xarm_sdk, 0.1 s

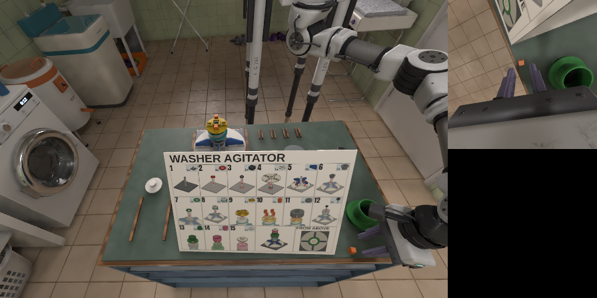R 874 44 78, -4 -25 -97, -99 15 0, 28. Base. Camera 996 -269 627, -62 -5 -78, 0 100 -7
arm.set_servo_cartesian([874.3, 44.1, 78.3, -179.8, -14.9, -98.6])
arm.set_gripper_position(216)
base.move(0.0, 0.0, 0.0)

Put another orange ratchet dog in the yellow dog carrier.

arm.set_servo_cartesian([875.2, 40.7, 66.5, -179.8, -14.9, -98.6])
base.move(0.0, -0.1, 0.0)
